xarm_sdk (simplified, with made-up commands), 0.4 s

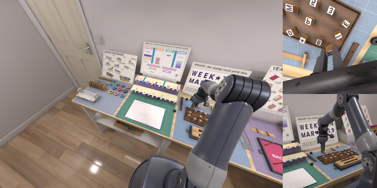R 588 -57 66, 0 0 -100, -56 83 0, 14. Base. Camera 17 181 686, 65 24 -72, 35 -94 0
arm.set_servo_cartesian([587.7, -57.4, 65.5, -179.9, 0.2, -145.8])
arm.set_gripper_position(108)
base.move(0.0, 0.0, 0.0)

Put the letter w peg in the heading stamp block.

arm.set_servo_cartesian([535.7, -108.0, 78.5, -179.8, 0.1, -130.2])
arm.set_gripper_position(4)
base.move(0.0, 0.2, 0.0)
